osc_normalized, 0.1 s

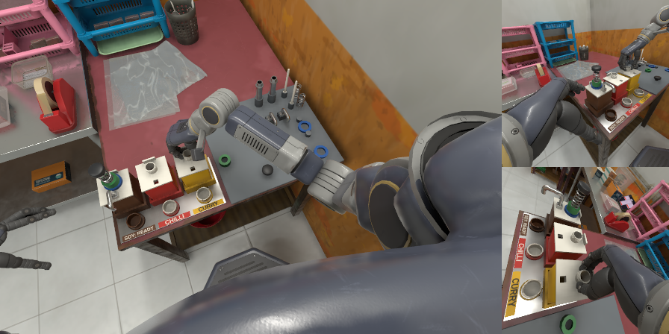R 477 24 139, -2 2 -100, 52 85 1, 22, tips 15 26 124, 24 62 125, 6 63 125, -10 43 56, -22 42 51. L 349 374 192, 4 -61 -79, -92 28 -26, 96, tips 15 12 123, 21 -106 124, 4 -106 125, -13 -107 122, -28 -104 102. Base. Head -22 64. Camera 90 -21 763, 41 -16 -90, -37 -93 0

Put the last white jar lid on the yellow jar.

[-0.001, 0.001, 0.007, 0.000, 0.000, 0.000, 0.59, -0.003, -0.025, 0.003, 0.003, 0.013, 0.003, 0.000, 0.019, 0.003, 0.000, 0.000, 0.000, 0.000, 0.000, 0.000, 0.000, 0.000, 0.000, 0.000, 0.000, 0.000, -1.00, 0.000, 0.000, 0.000, 0.000, 0.000, 0.000, 0.000, 0.000, 0.000, 0.000, 0.000, 0.000, 0.000, 0.000, 0.000, 0.000, 0.000, 0.000, 0.000, 0.000]
